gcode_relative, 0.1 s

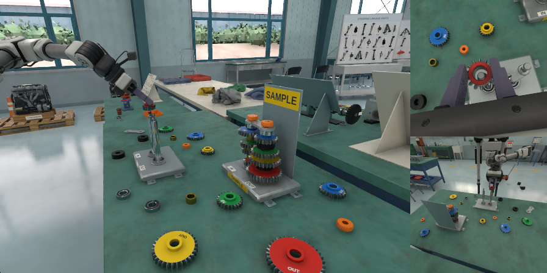R 704 -36 236, 68 -18 -71, -25 -97 1, 32. Base. Camera 382 -800 389, 56 75 -35, 79 -61 -3

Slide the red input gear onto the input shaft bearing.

G91 G1 X0.1 Y0.4 Z-8.8 A0.0 B0.0 C0.0 S0.0
